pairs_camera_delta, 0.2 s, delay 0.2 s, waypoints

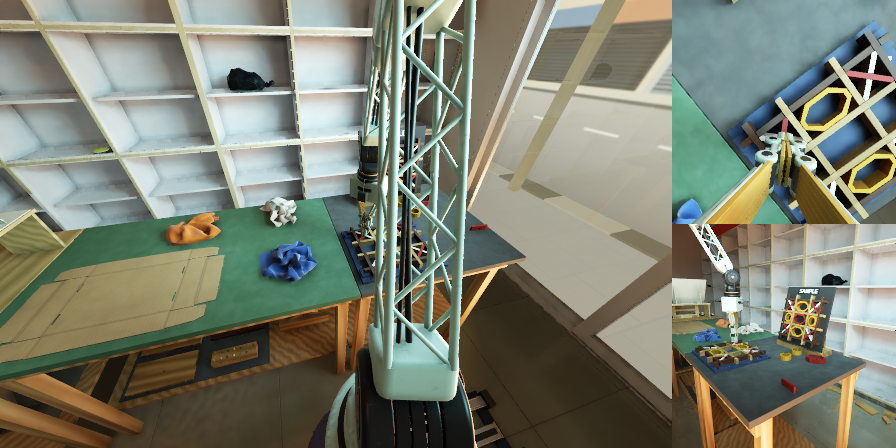R 120 25 934, 1 79 61, 86 30 -41, 0. Base. Camera 651, 0 -79 -61

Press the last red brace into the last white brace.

position x=+78 y=-21 z=-2 rotation rx=+0.2 ry=+5.7 rz=+4.4 grip=+18 | base forward=+0 left=+0 turn_left=+0.0
